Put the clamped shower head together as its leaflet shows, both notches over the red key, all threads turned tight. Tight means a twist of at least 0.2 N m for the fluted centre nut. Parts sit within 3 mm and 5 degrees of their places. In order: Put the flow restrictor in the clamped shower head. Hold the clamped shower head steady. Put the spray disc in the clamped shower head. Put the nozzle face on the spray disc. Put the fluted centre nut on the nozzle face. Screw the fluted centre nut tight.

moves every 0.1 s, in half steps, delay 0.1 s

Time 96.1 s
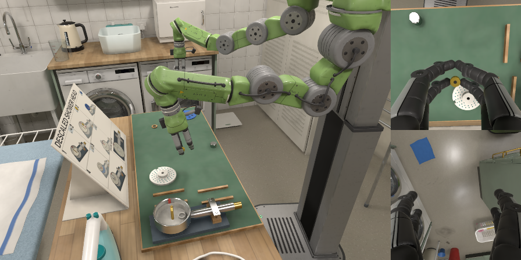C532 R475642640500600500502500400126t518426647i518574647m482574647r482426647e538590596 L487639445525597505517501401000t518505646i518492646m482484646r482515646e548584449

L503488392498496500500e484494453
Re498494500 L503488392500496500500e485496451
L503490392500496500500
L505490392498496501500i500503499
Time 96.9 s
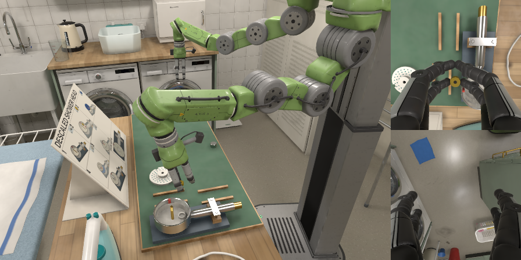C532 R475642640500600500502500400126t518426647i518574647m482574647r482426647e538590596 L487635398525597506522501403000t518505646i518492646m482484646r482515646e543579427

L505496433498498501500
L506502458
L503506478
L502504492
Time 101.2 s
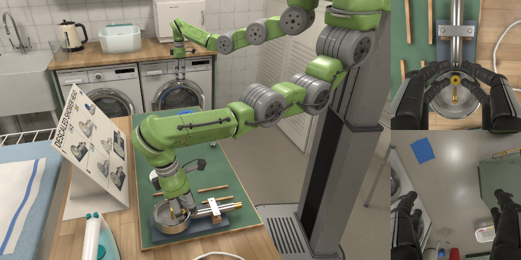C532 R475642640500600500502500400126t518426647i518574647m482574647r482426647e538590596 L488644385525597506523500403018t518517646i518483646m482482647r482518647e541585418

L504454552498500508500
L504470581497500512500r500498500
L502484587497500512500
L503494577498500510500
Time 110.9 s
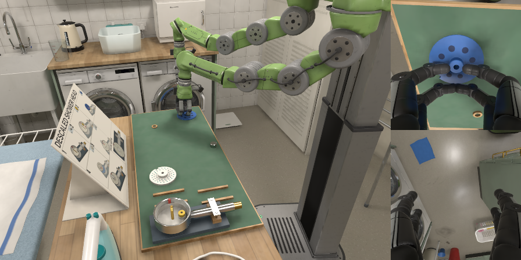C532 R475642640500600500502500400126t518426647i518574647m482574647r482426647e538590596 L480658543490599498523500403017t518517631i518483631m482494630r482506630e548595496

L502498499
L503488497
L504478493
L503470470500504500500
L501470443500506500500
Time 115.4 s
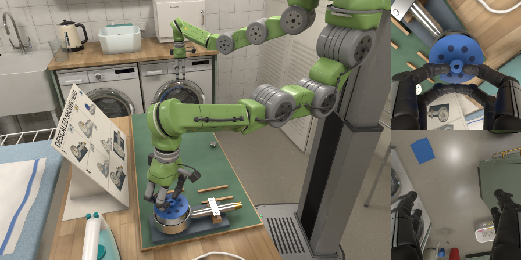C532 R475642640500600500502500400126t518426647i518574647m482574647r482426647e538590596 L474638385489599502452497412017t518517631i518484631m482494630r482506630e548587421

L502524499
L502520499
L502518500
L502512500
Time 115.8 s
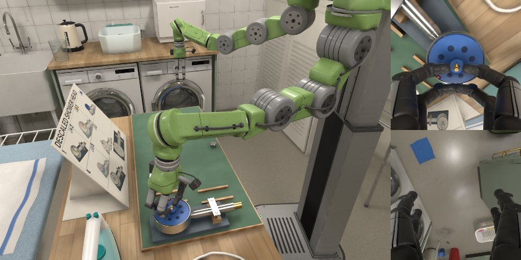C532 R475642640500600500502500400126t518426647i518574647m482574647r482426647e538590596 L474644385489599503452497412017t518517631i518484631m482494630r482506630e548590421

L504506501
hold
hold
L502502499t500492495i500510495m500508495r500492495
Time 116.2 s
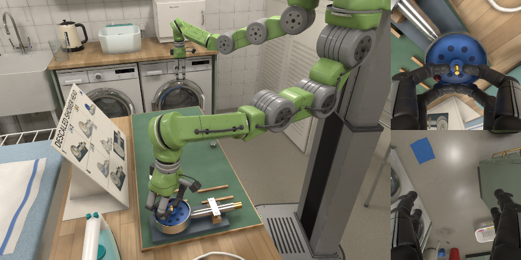C532 R475642640500600500502500400126t518426647i518574647m482574647r482426647e538590596 L474645385489599502452497412017t518517631i518484631m482494630r482506630e548591421

Lt500497499i500504499m500503499r500497499
Lt500501500i500499500m500499500r500501500
Lt500502500
Lt500503500i500498500m500498500r500502500
Lt500503500i500497500m500498499r500502499
Lt500505500i500494500m500493500r500507500
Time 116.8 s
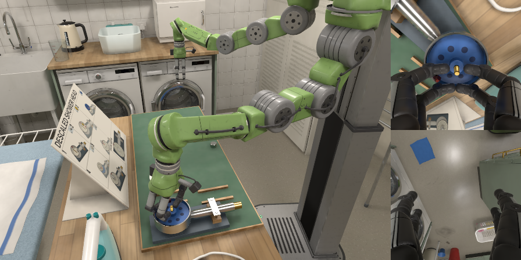C532 R475642640500600500502500400126t518426647i518574647m482574647r482426647e538590596 L474646385489599502452497412021t518519631i518482631m482492630r482508630e548591421

Lt500506500i500491500m500486500r500514500
Lt500502500i500494500r500513501
Li500499500m500492501
Li500502500
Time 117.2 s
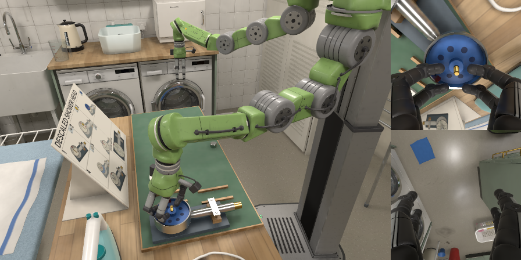C532 R475642640500600500502500400126t518426647i518574647m482574647r482426647e538590596 L474646385489599502452497412033t518524631i518475631m482480630r482520630e548592421

hold
L502496500m500499500
L502486500i500501500
L504476501t500502500i500498500m500497500r500503500
L502470509t500507500i500492500m500492500r500508500
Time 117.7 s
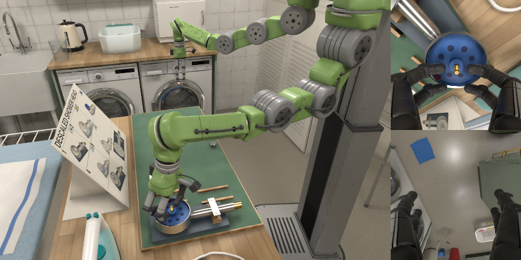C532 R475642640500600500502500400126t518426647i518574647m482574647r482426647e538590596 L474645385489599502452497412030t518523631i518477631m482478631r482522630e548591421

L497468520t500507500
L494480536498500500500i500495500
L490496551499500498500
L485508573m500499500
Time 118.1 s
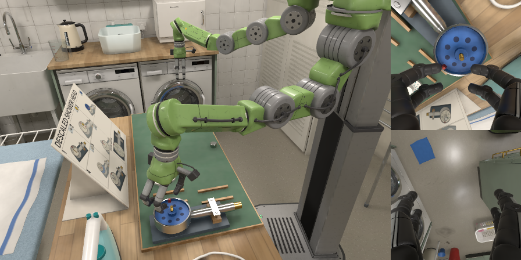C532 R475642640500600500502500400126t518426647i518574647m482574647r482426647e538590596 L473639390489599502452496412044t518530631i518470631m482471631r482530631e548589423

Re498498500 L481510592499500498500e491506545
L480514604
L479512608
L477512606499500498500
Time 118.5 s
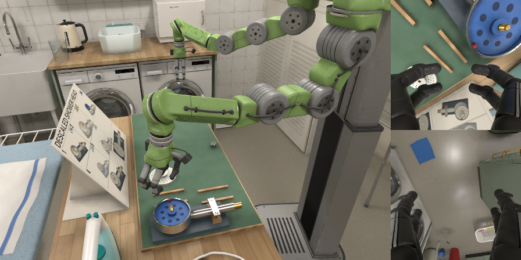C532 R475642640500600500502500400126t518426647i518574647m482574647r482426647e538590596 L469642409491600500453496412045t518531631i518470631m482470631r482530631e547592433

L479516600
L482514586
L486512567500502500500
L492508543
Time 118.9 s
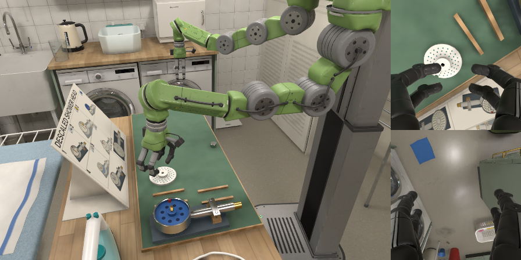C532 R475642640500600500502500400126t518426647i518574647m482574647r482426647e538590596 L463645431493600499453496412045t518530631i518470631m482470631r482530631e544594443

L498506524
L502502511
hold
hold
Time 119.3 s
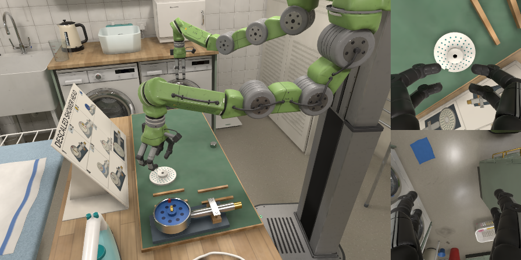C532 R475642640500600500502500400126t518426647i518574647m482574647r482426647e538590596 L462646438493600499452495412045t518530631i518470631m482470631r482530631e543594446

hold
L503508497502500500500
L503518497504500501500
L505530497508500502500
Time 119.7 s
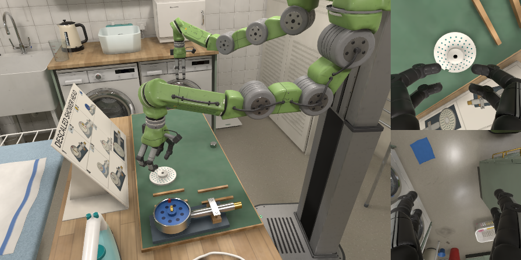C532 R475642640500600500502500400126t518426647i518574647m482574647r482426647e538590596 L462648438493600500452496412045t518530631i518470631m482470631r482530631e543595446

L505536497510500502500
L505532497
L502522499
L502518499502500500500
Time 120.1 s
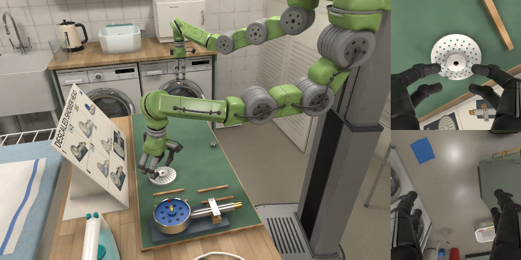C532 R475642640500600500502500400126t518426647i518574647m482574647r482426647e538590596 L462655438492600504452500412045t518530631i518470631m482470631r482530631e544599445

L502514499
L503508497
hold
hold
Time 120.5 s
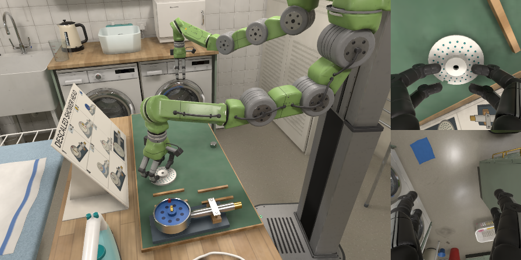C532 R475642640500600500502500400126t518426647i518574647m482574647r482426647e538590596 L462658438492600505452501412045t518530631i518470631m482470631r482530631e544600444

Lt500496500i500503500m500503500r500497500
Lt500494500i500505500m500505500r500495500
Li500505500m500505500r500495500
Lt500497500i500505500m500505500r500495500
Lt500498500i500505500m500505500r500495500
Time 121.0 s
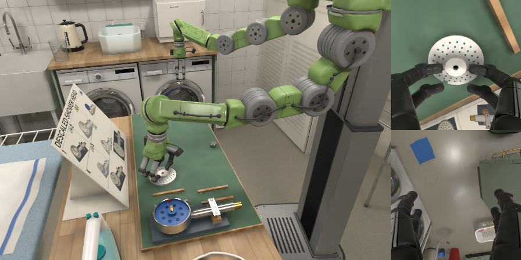C532 R475642640500600500502500400126t518426647i518574647m482574647r482426647e538590596 L462658438492600505452501412035t518525631i518474631m482474631r482526631e544600444

Lt500498500i500505500m500505500r500495500
Lt500498500i500501500m500505500r500495500
Lt500499500i500499500m500505500r500495500
Lt500502500m500505500r500495500
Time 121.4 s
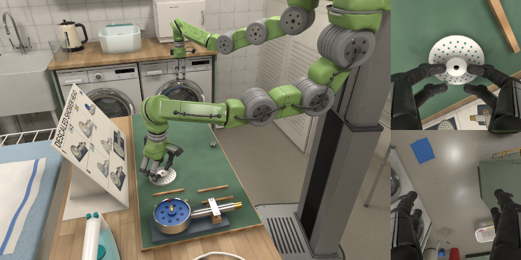C532 R475642640500600500502500400126t518426647i518574647m482574647r482426647e538590596 L462658438492600505452501412030t518523631i518478631m482479631r482520631e544600444

Lm500505500r500495500
Lm500505500r500495500
Lm500505500r500495500
Lm500505500r500495500
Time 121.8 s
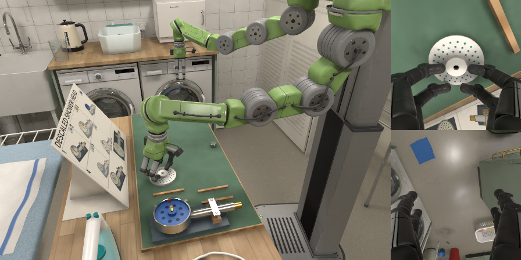C532 R475642640500600500502500400126t518426647i518574647m482574647r482426647e538590596 L462658438492600505452501412032t518525631i518476631m482485631r482515631e544600444

Lm500505500r500495500
Lm500505500r500495500
Lm500505500r500495500
Lt500495499i500501499m500501499r500499499
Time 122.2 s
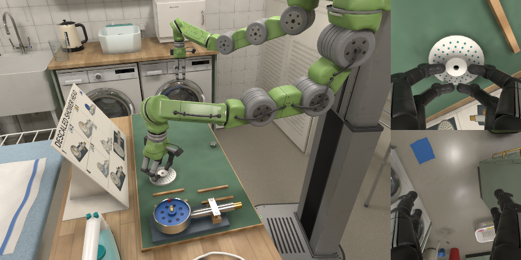C532 R475642640500600500502500400126t518426647i518574647m482574647r482426647e538590596 L462658438492600505452501412033t518525631i518476631m482491631r482509631e544600444

Lt500491498i500507498m500505497r500496497
Lt500489496i500512495m500509494r500491494
Lt500494498i500508497m500506497r500494497
Li500507498m500504498r500496498
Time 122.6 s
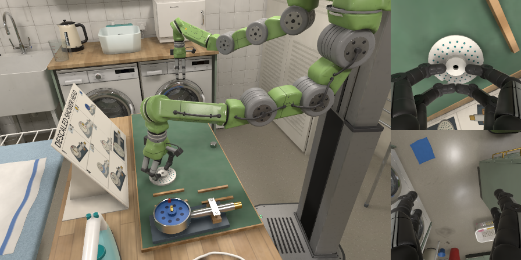C532 R475642640500600500502500400126t518426647i518574647m482574647r482426647e538590596 L462657438492600505452501412027t518521631i518478630m482494629r482506629e544600444

Li500508497r500495498
Lm500505497
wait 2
L504490499
L505476495
L509462471500506502500
L515456444500512500500t500493496i500509496m500506496r500494496
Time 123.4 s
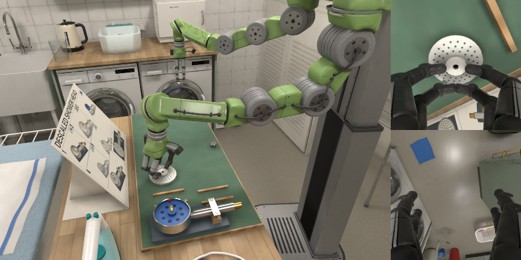C532 R475642640500600500502500400126t518426647i518574647m482574647r482426647e538590596 L462655438492600505452501412027t518521631i518478630m482494630r482506630e544599444

L523454421500516500500t500491497i500512496m500509496r500491496
Re498496500 L526452405500518500500e502462457
L528454400500520500500t500490496i500514495m500510495r500490495e498458454
Re498494500 L525454403500520500500t500490494i500515492m500511493r500489493e496458454
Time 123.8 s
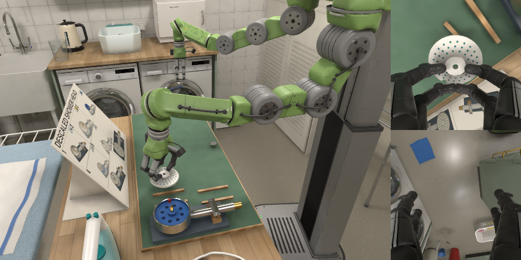C532 R475642640500600500502500400126t518426647i518574647m482574647r482426647e538590596 L466645422492599506442500418026t518520632i518477631m482494630r482506630e546594437

L523460411500518500500
L522466423500516500500i500517492m500512492r500488492
L519472437500512500500
L516482448499510498500
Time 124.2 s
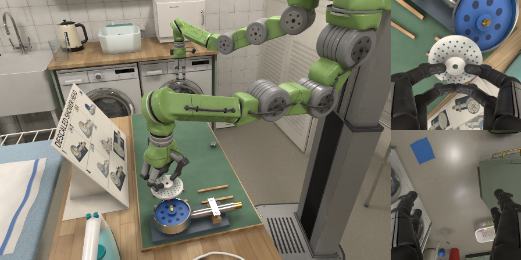C532 R475642640500600500502500400126t518426647i518574647m482574647r482426647e538590596 L471637402492599508431500427026t518520632i518477632m482494630r482506630e547586428

L517490446498512500500e494490472
L515492444500512500500e497494470
L512496456500508500500
L509496469500504500500
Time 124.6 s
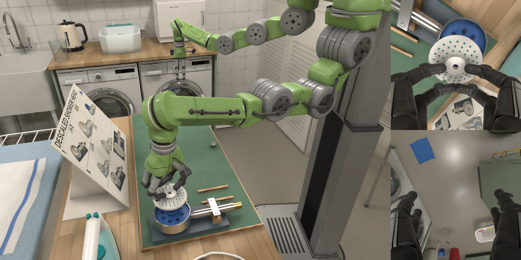C532 R475642640500600500502500400126t518426647i518574647m482574647r482426647e538591596 L474634390494599508425501434026t518520632i518478632m482494630r482506630e546583421

L508498485
L505496497498502501500
hold
L501498502500500500500
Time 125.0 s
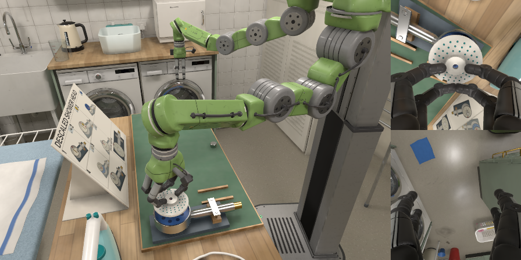C532 R475642639500600500502500400126t518426647i518574647m482574647r482426647e538591596 L475634386494599508423500436026t518520632i518478632m482494630r482506630e546582419

hold
hold
hold
hold
